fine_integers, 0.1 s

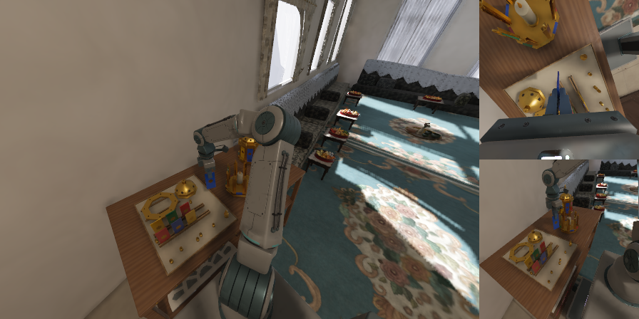R 513 -168 241, 0 0 -100, -92 38 0, 3. Base. Camera -13 121 796, 58 -54 -61, -68 -74 1
51314,-16758,24135,-17476,26079,-67,279,0,0,0

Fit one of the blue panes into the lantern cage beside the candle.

49640,-21662,25930,-15257,27446,-89,0,-3,0,3
